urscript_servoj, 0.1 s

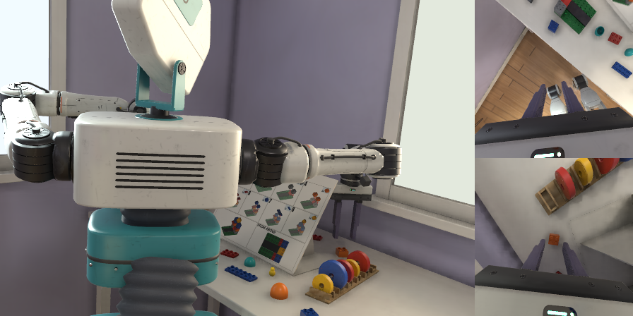R joints 105 85 -114 77 -87 82 -4, 388 -611 71, 0 0 -100, 7 100 0, 46. L joints 104 21 -92 111 -76 89 -104, 358 36 176, 0 0 -100, -24 -97 0, 41. Torso joints 281. Base. Camera -1004 61 584, 96 -21 -19, -20 -98 7
servoj([1.8394, 1.4806, -1.9858, 1.3444, -1.5138, 1.4323, -0.0724]) # right
rq_move(164) # right
servoj([1.8195, 0.3729, -1.5980, 1.9456, -1.3341, 1.5467, -1.8171]) # left
rq_move(174) # left
set_torso([0.281])
set_base([0.000, 0.000, 0.0000])

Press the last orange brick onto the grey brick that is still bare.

servoj([1.8399, 1.4810, -1.9854, 1.3446, -1.5140, 1.4333, -0.0725]) # right
set_base([0.000, 0.000, 0.0005])
